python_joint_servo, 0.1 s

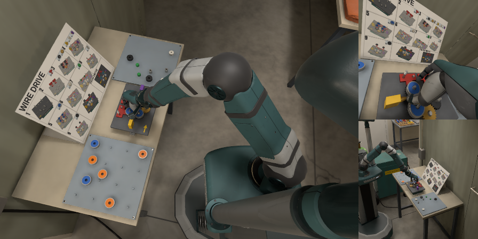R joints -56 41 111 -10 22, 359 493 950, -16 18 -97, 78 62 -1, 28, tips 16 18 125, 15 75 125, 6 45 63. Torso joints 728. Base. Camera -61 329 1827, 39 -5 -92, -2 -100 5
arm.servo_j([-0.979, 0.710, 1.935, -0.173, 0.392])
arm.gripper.move(0.028)
arm.move_thumb(0.016, 0.018, 0.125)
arm.move_index(0.015, 0.075, 0.125)
arm.move_middle(0.006, 0.045, 0.063)
torso.move(0.728)
base.move(0.000, 0.000, 0.000)

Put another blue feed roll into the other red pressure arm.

arm.servo_j([-0.983, 0.698, 1.938, -0.163, 0.386])
arm.move_thumb(0.015, 0.017, 0.125)
